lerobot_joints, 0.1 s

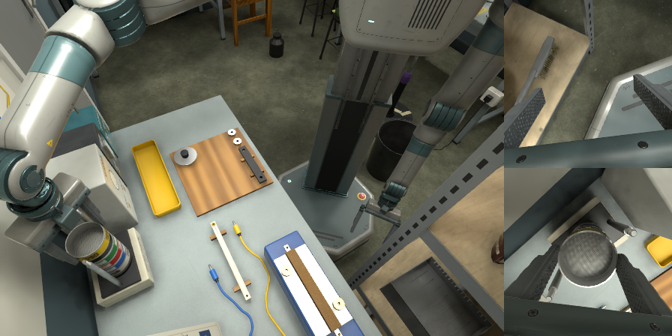R joints 83 51 -95 56 -92 79 -78, 698 -572 1075, 0 -7 -100, -99 10 0, 81. L joints -9 1 -13 30 -1 8 1, 239 188 459, 46 -12 -88, -22 -97 1, 128. Torso joints 927. Base. Camera 827 -157 1667, -55 -16 -82, -26 97 -2
{"right_j1.pos": 82.9, "right_j2.pos": 50.8, "right_j3.pos": -95.3, "right_j4.pos": 56.3, "right_j5.pos": -91.9, "right_j6.pos": 79.0, "right_j7.pos": -77.8, "right_grip.pos": 63, "left_j1.pos": -9.1, "left_j2.pos": 1.4, "left_j3.pos": -12.8, "left_j4.pos": 29.8, "left_j5.pos": -1.3, "left_j6.pos": 7.8, "left_j7.pos": 1.2, "left_grip.pos": 100, "t1.pos": 926.6, "forward.pos": 0.0, "left.pos": 0.0, "turn_left.pos": 0.0}

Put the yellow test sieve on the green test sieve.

{"right_j1.pos": 81.5, "right_j2.pos": 50.4, "right_j3.pos": -95.3, "right_j4.pos": 55.7, "right_j5.pos": -92.0, "right_j6.pos": 77.6, "right_j7.pos": -78.0, "right_grip.pos": 55, "left_j1.pos": -9.1, "left_j2.pos": 1.4, "left_j3.pos": -12.8, "left_j4.pos": 29.8, "left_j5.pos": -1.3, "left_j6.pos": 7.9, "left_j7.pos": 1.2, "left_grip.pos": 100, "t1.pos": 926.7, "forward.pos": 0.1, "left.pos": -0.1, "turn_left.pos": 0.0}
